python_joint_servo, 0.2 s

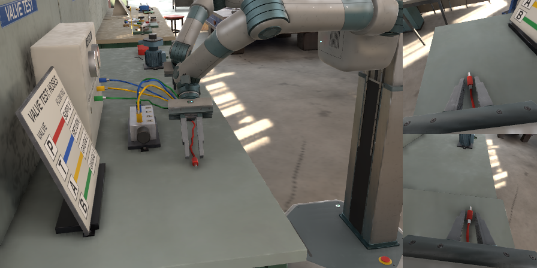R joints 97 30 -128 91 -105 96 -25, 628 -396 26, -3 -70 -71, -100 4 0, 28. L joints 97 20 -130 85 -102 93 -27, 666 329 28, 4 71 -71, 100 -5 0, 28. Torso joints 680. Base. Camera 805 1400 526, -14 -92 -38, -99 16 -2
right.servo_j([1.686, 0.524, -2.231, 1.592, -1.829, 1.674, -0.429])
right.gripper.move(0.028)
left.servo_j([1.698, 0.357, -2.267, 1.490, -1.779, 1.624, -0.472])
left.gripper.move(0.028)
torso.move(0.680)
base.move(0.000, 0.000, 0.000)

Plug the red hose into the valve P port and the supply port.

right.servo_j([1.672, 0.529, -2.238, 1.582, -1.843, 1.657, -0.432])
left.servo_j([1.667, 0.373, -2.244, 1.478, -1.812, 1.633, -0.480])
